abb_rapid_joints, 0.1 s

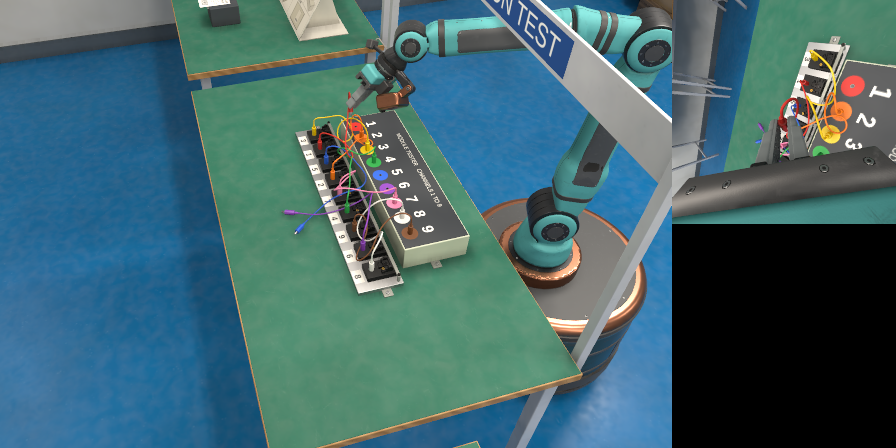R joints 16 -12 110 8 44 -144, 656 -145 1020, 62 -7 -78, -66 -58 -47, 12. Base. Camera 925 1175 1962, -11 -68 -72, -99 17 0
MoveAbsJ [15.8,-11.6,110.0,8.4,43.9,-144.4], vmax, fine, tool0;
g_MoveTo 11.6;
Set_base [0.0,0.0,0.0];

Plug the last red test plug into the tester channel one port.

MoveAbsJ [17.4,-11.5,113.4,-6.3,45.2,-148.5], vmax, fine, tool0;
g_MoveTo 0.0;
Set_base [-0.1,0.0,0.0];
